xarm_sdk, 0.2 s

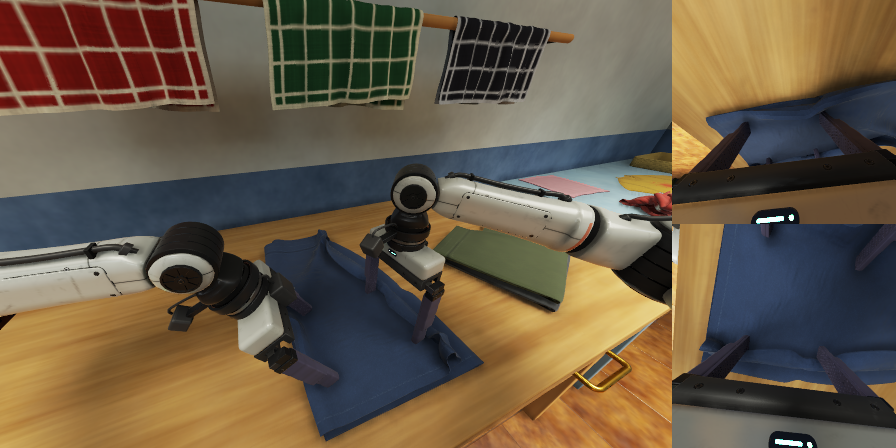R 449 -168 818, 0 0 -100, 92 40 0, 126. L 405 -9 820, 13 -49 -86, 97 25 0, 128. Base. Head -8 30. Camera 159 -12 1196, 86 -12 -50, -14 -99 0
right.set_servo_cartesian([449.3, -167.8, 818.5, -179.9, -0.1, 113.3])
right.set_gripper_position(838)
left.set_servo_cartesian([404.9, -8.8, 820.4, 180.0, 30.6, 104.6])
left.set_gripper_position(850)
base.move(0.0, 0.0, 0.0)
head.move(-7.9, 30.0)

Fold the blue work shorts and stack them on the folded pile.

right.set_servo_cartesian([452.3, -175.2, 818.5, -179.8, 0.0, 113.3])
left.set_servo_cartesian([405.0, -8.0, 816.4, 180.0, 30.1, 104.6])
